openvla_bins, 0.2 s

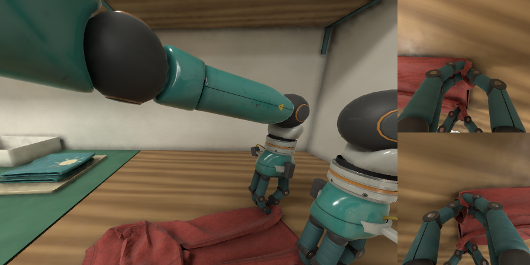R 198 216 207, -7 97 23, -98 -1 -22, 0, tips 0 -7 145, 12 5 146, -12 6 146. L 170 183 335, -7 97 23, 98 2 22, 0, tips 0 9 145, 12 -5 147, -12 -4 145. Base. Head 17 14. Camera 286, 0 -97 -25

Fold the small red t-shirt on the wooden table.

124 118 125 131 130 118 0 128 128 128 128 128 128 128 128 128 123 117 124 132 131 117 0 128 128 128 128 128 128 128 128 128 128 128 128 128 128
